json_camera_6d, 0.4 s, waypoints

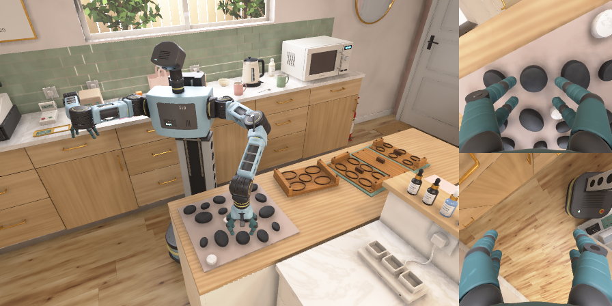R -833 -106 1583, 4 84 54, 99 5 -15, 112, tips 19 -66 131, 19 66 131, -19 66 131, -19 -66 131. L 49 302 1092, 3 84 55, -100 1 3, 57, tips 19 37 131, 19 -37 131, -19 -36 131, -19 36 131. Base. Camera 916, -4 -84 -54
{"right": {"position": [-0.833, -0.106, 1.583], "rotation": [0.154, -0.541, 0.827, 0.987, 0.050, -0.152], "gripper": 0.112, "thumb": [0.019, -0.066, 0.131], "index": [0.019, 0.066, 0.131], "middle": [-0.019, 0.066, 0.131], "ring": [-0.019, -0.066, 0.131]}, "left": {"position": [0.049, 0.302, 1.092], "rotation": [-0.021, 0.548, -0.836, -0.999, 0.013, 0.034], "gripper": 0.057, "thumb": [0.019, 0.037, 0.131], "index": [0.019, -0.037, 0.131], "middle": [-0.019, -0.036, 0.131], "ring": [-0.019, 0.036, 0.131]}, "base": [0.000, 0.000, 0.000]}

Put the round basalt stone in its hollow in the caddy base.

{"right": {"position": [-0.834, -0.105, 1.584], "rotation": [0.154, -0.540, 0.827, 0.987, 0.050, -0.151], "gripper": 0.112, "thumb": [0.019, -0.066, 0.131], "index": [0.019, 0.066, 0.131], "middle": [-0.019, 0.066, 0.131], "ring": [-0.019, -0.066, 0.131]}, "left": {"position": [0.060, 0.311, 1.091], "rotation": [-0.019, 0.541, -0.841, -0.999, 0.018, 0.034], "gripper": 0.057, "thumb": [0.019, 0.037, 0.131], "index": [0.019, -0.037, 0.131], "middle": [-0.019, -0.037, 0.131], "ring": [-0.019, 0.037, 0.131]}, "base": [0.000, 0.000, 0.000]}
